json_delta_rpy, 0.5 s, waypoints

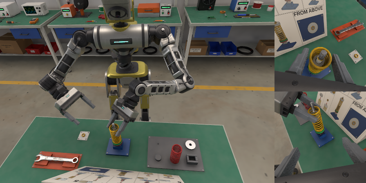R 450 -159 186, 37 71 -60, 89 -46 0, 95. L 517 -24 156, 52 -53 -67, -71 -70 0, 51. Base. Camera 917 106 740, -74 -3 -67, 0 100 -5

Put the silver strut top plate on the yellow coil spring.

{"right": {"position": {"x": 0.3, "y": 0.1, "z": -0.1}}, "left": {"position": {"x": -18.7, "y": 22.0, "z": 8.3}, "rotation": {"roll": 0.2, "pitch": -0.1, "yaw": 0.0}, "grip": 0.53}, "base": {"forward": -0.1, "left": 0.0, "turn_left": 0.0}}
